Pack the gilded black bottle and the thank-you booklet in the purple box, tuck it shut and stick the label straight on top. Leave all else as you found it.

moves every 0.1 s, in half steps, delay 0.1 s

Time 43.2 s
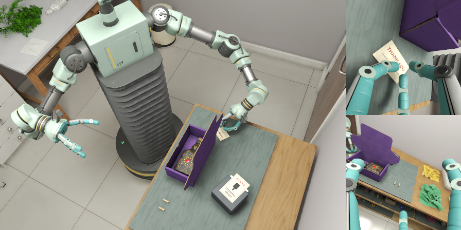C557 R394725372588537470463515408142t500418647i571541647m429541647e312762415 L530816432430565470441424473012t500517644i511494643m489494643e542751509

hold
L497498501m489494505
hold
Li502499500
hold
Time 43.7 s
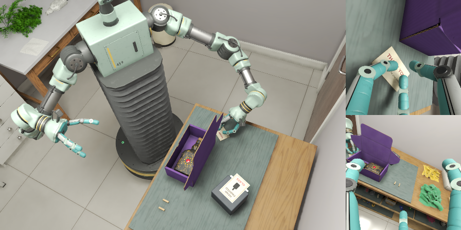C557 R394725372588537470463515408142t500418647i571541647m429541647e312762415 L529816431431565469440424473025t500521647i517490647m482490647e541751508

L495498501
L489500498499500497500
L478502494500500496500
L470506492501500494500
L464506490504502493500
L462508489504502493500
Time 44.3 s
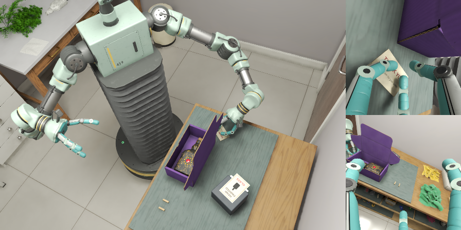C557 R394725372588537470463515408142t500418647i571541647m429541647e312762415 L525817429433568470438426473026t500521647i518490646m482490647e541752509

L465506488502500492500
L469506489
L475506492500500496500
L481506493501500498500
L486504496
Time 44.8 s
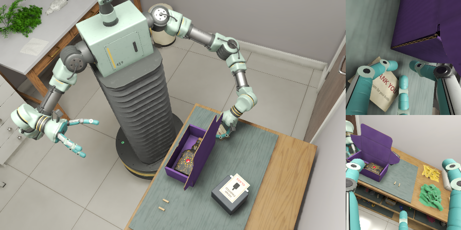C557 R394725372588537470463515408142t500418647i571541647m429541647e312762415 L519819427435571471435429472026t500521647i518490646m482490647e540753508

L492504498
L496502500
hold
L502498504500498500500
L509498505500494500500
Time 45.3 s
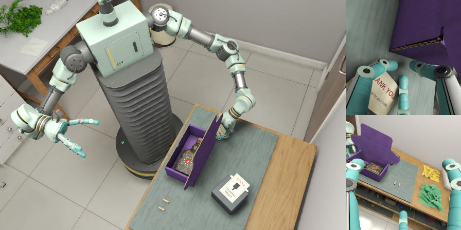C557 R394725372588537470463515408142t500418647i571541647m429541647e312762415 L517820426435571472435429472026t500521647i518490646m482490647e540754507

L518498509501486498500
L526498511502478497500
L534498513504468493500
L537498515505462491500e514486543
L539498516506460490500
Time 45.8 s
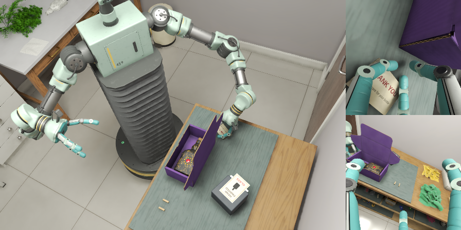C557 R394725372588537470463515408142t500418647i571541647m429541647e312762415 L523821427444573462439432459025t500521647i518490646m482490646e542753514

L538498518509460489500
L537498520509460489500
L536498522511460490500
L534498525510460492500
L533496527509460493500
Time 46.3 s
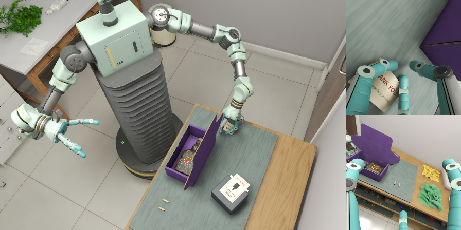C557 R394725372588537470463515408142t500418647i571541647m429541647e312762415 L532821431462580454450440438025t500521647i518490646m482490646e544748524

L529496529505464496500
L525496529502472497500
L520498526501484498500
L513498522500492500500
L508498514
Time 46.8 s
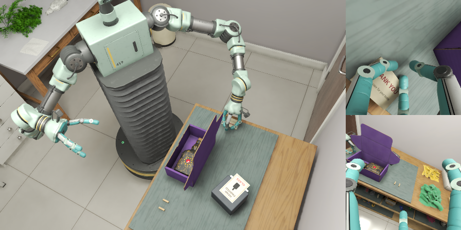C557 R394725372588537470463515408142t500418647i571541647m429541647e312762415 L538821436473582449461443428025t500521647i518490646m482490646e545746531

hold
L501498505
hold
Li501499501
Lm500499500
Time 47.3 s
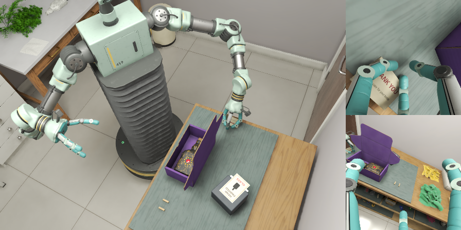C557 R394725372588537470463515408142t500418647i571541647m429541647e312762415 L539821438473582449462443428025t500521647i518490647m482490646e545746532

Li501498501
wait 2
L501498503
L501498505
L506498510500498500500
L505498515i501498500
L505498515500496500500i501497500
L504498512
hold
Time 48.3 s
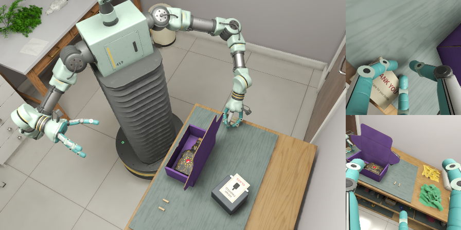C557 R394725372588537470463515408142t500418647i571541647m429541647e312762415 L540821439474582449463443427026t500521647i518490646m482490646e545745534

Lt500501500i502497501m499499501
L499492502m499499500
L499488502t500504500i505496501m496498500
L499480502t500506500i508494501m494496500
L501478503t500503500i504499500m496498500
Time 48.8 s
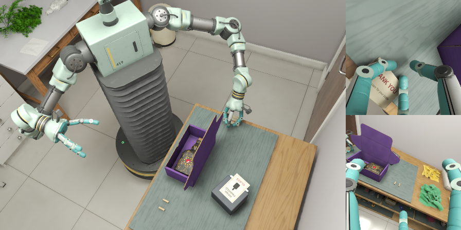C557 R394725372588537470463515408142t500418647i571541647m429541647e313762415 L540820440474582449463443427032t500523647i521487647m480488646e545744535

L501480505t500509500i507497499m492495500
L503486511t500504500i502500499m497498500
L503492514500502500500t500511500i508496500m491495500
L505494515t500503500i502499500m497499500
L507494516t500510500i509495500m491495500
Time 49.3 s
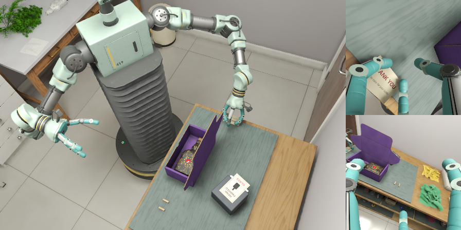C557 R394725372588537470463515408142t500418647i571541647m429541647e312762415 L541817442474582449463443427051t500534647i529483647m472483647e546742537

L507494516t500502500i503499500m497498500
L507492516t500510500i510495500m491495500
L505494515t500502500i503499500m497498500
L506492513t500510500i509495500m491495500
L505494515t500503500i502498500m497498500
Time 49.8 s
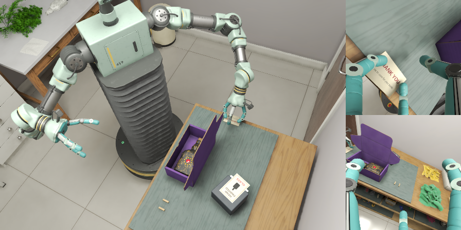C557 R394725372588537470463515408142t500418647i571541647m429541647e312762415 L543816444474582449463443427068t500542647i537479647m464479647e546741539

L505494515500502500500t500510500i509494500m491495500
L505494515t500503500i503498500m497498500
L506494513t500510500i509495500m491495500
L506494513t500515500i513493500m487493500
L504494512
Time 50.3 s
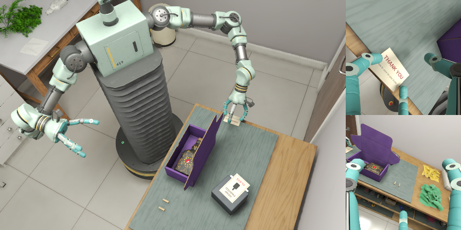C557 R394725372588537470463515408142t500418647i571541647m429541647e312762415 L544815447473582449462443427089t500553647i545474647m455474647e546740541

L504494509
hold
hold
hold
hold
hold
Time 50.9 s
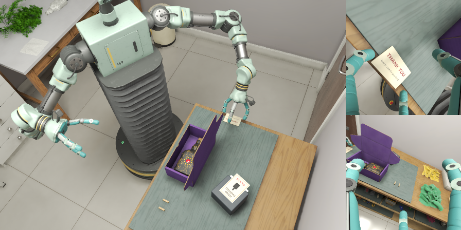C557 R394725372588537470463515408142t500418647i571541647m429541647e313762415 L545815448473582449462443427113t500565647i555468647m445468647e546739542

hold
hold
L497498501
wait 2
L497502501t500496500i497501500m503501500
L497504501500498500500t500492500i492504501m508504501
L499510502t500497500i497501500m503501500
L499512502t500502500i502499500m498499500
L499516502498498499500i504498499m496498499
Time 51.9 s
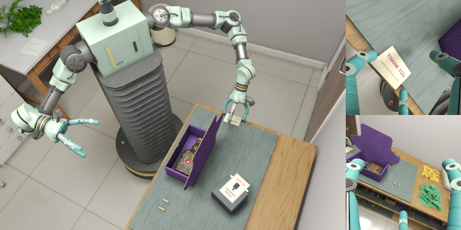C557 R394725372588537470463515408142t500418647i571541647m429541647e313762415 L545816448474582449463443427102t500560647i551470647m449470647e546740542

L499514502
L499512502
L500506500500500500500
hold
hold
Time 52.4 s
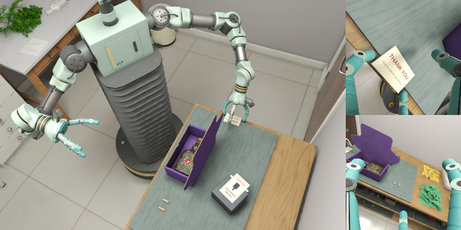C557 R394725372588537470463515408142t500418647i571541647m429541647e313762415 L545819448474582449463443427110t500563647i554468647m446469647e545742541

L499498502
Lt500496499i497502500m503502500
Lt500495500i495503501m506503501
Lt500497499i497502500m503502500
Lt500496500i494503500m506503500
Lt500500499i498501500m502501500
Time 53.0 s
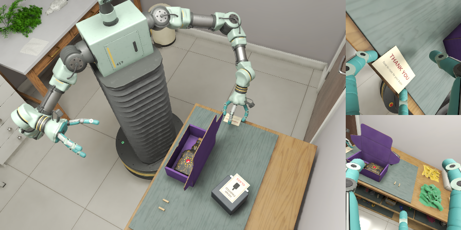C557 R394725372588537470463515408142t500418647i571541647m429541647e312762415 L545819448474582449463443427099t500558646i550471647m450471647e545742541

L498498503t500498500i498501500m502501500
Lt500502500
Lt500497501i493504500m507504500
Lt500491500i486508499m514508499
Lt500486500i481511498m519511498
Lt500492500i485507499m515508499
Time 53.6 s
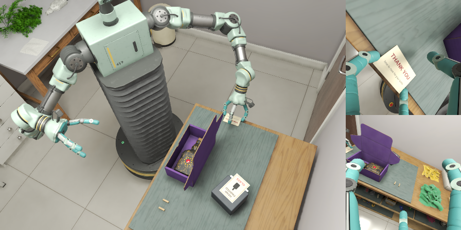C557 R394725372588537470463515408142t500418647i571541647m429541647e313762415 L545820449474582449463443427092t500553647i548475647m452473647e545742541

L500498500t500496500i484505499m517508499
L500498500t500507500i500496500m502499500
Li500495500m503498500
Li500494500
Li497495500m504498500
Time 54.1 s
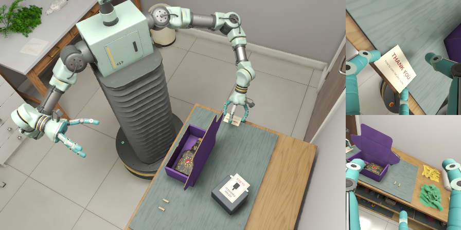C557 R394725372588537470463515408142t500418647i571541647m429541647e313762415 L545820448474582449463443427094t500553647i550474646m451473646e545742541

Li496496500m504499500
Li495498500m505500500
Li495499500
L498498503i494501500
hold
L498494503i493502500m506501500
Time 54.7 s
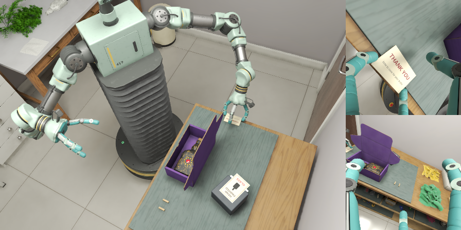C557 R394725372588537470463515408142t500418647i571541647m429541647e312762415 L545820449474582449463443427095t500554647i549470646m452472646e545742541

L499490502
L497484501i492503500
L495478497m507502500
L487474495i491503500
L478470489i491503500m508502500
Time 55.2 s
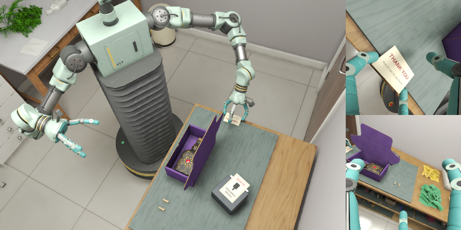C557 R394725372588537470463515408142t500418647i571541647m429541647e313762415 L544817448474582449463443427095t500554647i549472646m452472646e546740542

L473470486
L473468484i491503500m509502500
L478474487i490503500
L484480492
L489490498i489503500m510502500
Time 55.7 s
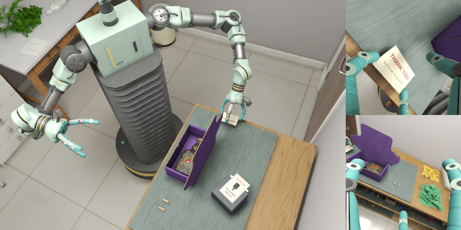C557 R394725372588537470463515408142t500418647i571541647m429541647e313762415 L539812445474582449463443427094t500554647i548473646m452473646e546739541

L496494500m510503500
Lm511503500
hold
Li489503500m512502500
L498496503
L497490512502496501500i488502500m512502500
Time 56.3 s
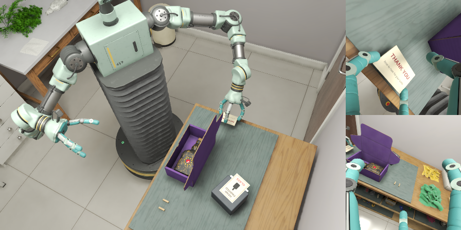C557 R394725372588537470463515408142t500418647i571541647m429541647e313762415 L539811445474582449463443427093t500554647i548474647m452473647e546739541

L496482523503490499500m513502500
L489470538507480500500i487502500
L477460547508474498500
L464452544510470499500m514502500
L450448533510470499500i486501500
